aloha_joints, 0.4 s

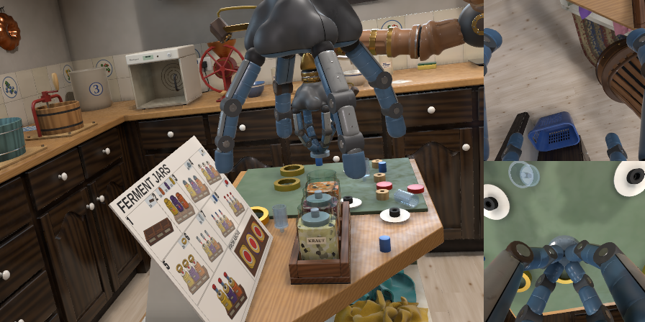R joints 19 -1 21 97 0 -96 -45, 429 -530 138, 0 -1 -100, 100 9 0, 11, tips 0 -15 179, 15 0 179, 0 15 179, -15 0 179. L joints -12 27 10 89 -5 -116 90, 712 191 345, 0 0 -100, 0 -100 0, 195, tips 0 110 179, 110 0 179, 0 -110 179, -110 0 179. Torso joints 690. Base. Camera 912 736 491, -19 -94 -26, -96 24 -14
[-0.207, 0.476, 0.180, 1.550, -0.092, -2.017, 1.578, 1.00, 0.000, 0.110, 0.179, 0.110, 0.000, 0.179, 0.000, -0.110, 0.179, -0.110, 0.000, 0.179, 0.326, -0.022, 0.358, 1.698, 0.003, -1.669, -0.777, 0.06, 0.000, -0.015, 0.179, 0.015, 0.000, 0.179, 0.000, 0.015, 0.179, -0.015, 0.000, 0.179, 0.690, 0.000, 0.000, 0.000]

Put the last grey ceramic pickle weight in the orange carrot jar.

[-0.207, 0.475, 0.180, 1.551, -0.092, -2.016, 1.578, 1.00, 0.000, 0.110, 0.179, 0.110, 0.000, 0.179, 0.000, -0.110, 0.179, -0.110, 0.000, 0.179, 0.217, -0.063, 0.237, 1.823, 0.019, -1.760, -0.544, 0.00, 0.000, -0.007, 0.174, 0.002, 0.000, 0.172, -0.001, 0.003, 0.172, -0.001, 0.000, 0.172, 0.690, 0.000, 0.000, 0.000]
